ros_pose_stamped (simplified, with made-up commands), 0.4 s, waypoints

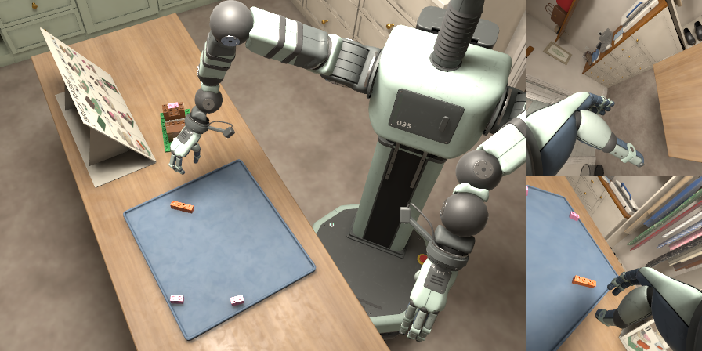R 304 -542 126, 2 1 -100, 90 -43 2, 36, tips 13 15 104, 20 63 106, 5 63 106, -8 34 55. L 571 91 390, 0 0 -100, -100 0 0, 81, tips 13 10 103, 18 -89 104, 3 -89 105, -11 -90 102. Base. Camera 996 -12 1280, -53 -23 -82, -41 91 0
right_pose: {position: {x: 0.3045, y: -0.5424, z: 0.1262}, orientation: {x: 0.845, y: 0.535, z: 0.014, w: 0.001}}
right_gripper: {position: 0.0356}
right_thumb: {thumb_x: 0.0129, thumb_y: 0.0152, thumb_z: 0.1044}
right_index: {index_x: 0.0203, index_y: 0.0632, index_z: 0.1056}
right_middle: {middle_x: 0.0051, middle_y: 0.0635, middle_z: 0.1057}
right_ring: {ring_x: -0.0085, ring_y: 0.0340, ring_z: 0.0552}
left_pose: {position: {x: 0.5710, y: 0.0914, z: 0.3905}, orientation: {x: 0.707, y: -0.707, z: -0.001, w: 0.001}}
left_gripper: {position: 0.0806}
left_thumb: {thumb_x: 0.0126, thumb_y: 0.0103, thumb_z: 0.1033}
left_index: {index_x: 0.0178, index_y: -0.0890, index_z: 0.1043}
left_middle: {middle_x: 0.0034, middle_y: -0.0895, middle_z: 0.1053}
left_ring: {ring_x: -0.0106, ring_y: -0.0901, ring_z: 0.1021}
base: {forward: 0.0000, left: 0.0000, turn_left: 0.000}

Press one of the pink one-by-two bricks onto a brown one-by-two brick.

right_pose: {position: {x: 0.4417, y: -0.4755, z: 0.1061}, orientation: {x: 0.732, y: 0.681, z: 0.007, w: 0.001}}
right_thumb: {thumb_x: 0.0131, thumb_y: 0.0153, thumb_z: 0.1044}
right_middle: {middle_x: 0.0050, middle_y: 0.0634, middle_z: 0.1058}
right_ring: {ring_x: -0.0085, ring_y: 0.0340, ring_z: 0.0553}
left_pose: {position: {x: 0.5715, y: 0.0915, z: 0.3901}, orientation: {x: 0.707, y: -0.707, z: -0.001, w: 0.001}}
base: {forward: 0.0000, left: -0.0001, turn_left: 0.000}
